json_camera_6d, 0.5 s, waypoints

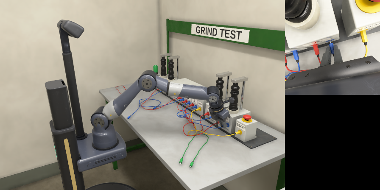R 452 166 1346, 42 76 50, 43 32 -84, 11. Base. Camera 1581, -5 -93 -37
{"arm": {"position": [0.452, 0.166, 1.346], "rotation": [0.801, -0.568, 0.188, 0.427, 0.323, -0.844], "gripper": 0.011}, "base": [0.000, 0.000, 0.000]}

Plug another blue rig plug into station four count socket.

{"arm": {"position": [0.468, 0.162, 1.353], "rotation": [0.802, -0.567, 0.189, 0.427, 0.323, -0.845], "gripper": 0.000}, "base": [0.000, 0.000, 0.000]}
